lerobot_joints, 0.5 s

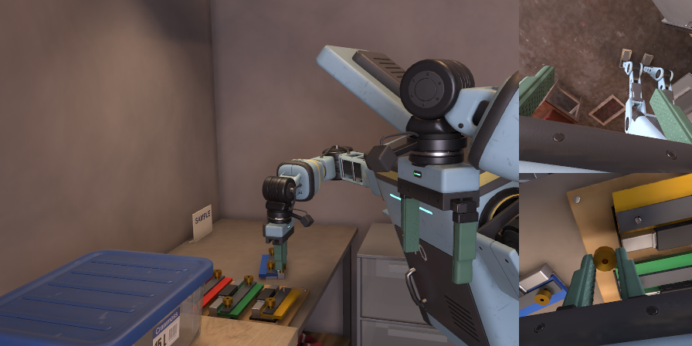R joints 92 90 -77 134 -95 85 -104, 320 -395 92, 0 -1 -100, 53 85 0, 24. L joints 169 73 -108 119 -56 115 -129, 311 368 364, 0 1 -100, 0 -100 -1, 110. Torso joints 454. Base. Camera 653 941 589, -20 -96 -17, -98 21 -3
{"right_j1.pos": 91.8, "right_j2.pos": 89.9, "right_j3.pos": -77.3, "right_j4.pos": 133.8, "right_j5.pos": -94.9, "right_j6.pos": 85.5, "right_j7.pos": -103.9, "right_grip.pos": 22, "left_j1.pos": 168.8, "left_j2.pos": 73.3, "left_j3.pos": -107.9, "left_j4.pos": 119.4, "left_j5.pos": -55.9, "left_j6.pos": 114.8, "left_j7.pos": -129.1, "left_grip.pos": 100, "t1.pos": 453.7, "forward.pos": 0.0, "left.pos": 0.0, "turn_left.pos": 0.0}

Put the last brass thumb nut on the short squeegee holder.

{"right_j1.pos": 89.8, "right_j2.pos": 81.8, "right_j3.pos": -75.0, "right_j4.pos": 135.9, "right_j5.pos": -96.5, "right_j6.pos": 88.2, "right_j7.pos": -145.7, "right_grip.pos": 0, "left_j1.pos": 168.8, "left_j2.pos": 73.3, "left_j3.pos": -107.9, "left_j4.pos": 119.4, "left_j5.pos": -55.9, "left_j6.pos": 114.8, "left_j7.pos": -129.1, "left_grip.pos": 100, "t1.pos": 453.7, "forward.pos": 0.0, "left.pos": 0.0, "turn_left.pos": 0.0}
